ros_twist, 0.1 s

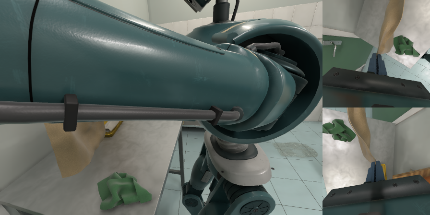R 477 -132 1196, 41 15 -90, 91 0 42, 2. L 478 98 1194, 40 -14 -90, -91 0 -41, 2. Base. Camera 166 440 1330, 8 -90 -42, -99 -4 -10

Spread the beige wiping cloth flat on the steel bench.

right_twist: {linear: {x: 0.000, y: 0.000, z: 0.000}, angular: {x: 0.00, y: 0.00, z: 0.00}}
right_gripper: {position: 0.001}
left_twist: {linear: {x: 0.000, y: 0.000, z: 0.000}, angular: {x: 0.00, y: 0.00, z: 0.00}}
left_gripper: {position: 0.000}
cmd_vel: {linear: {x: -0.010, y: -0.120}, angular: {z: -0.08}}
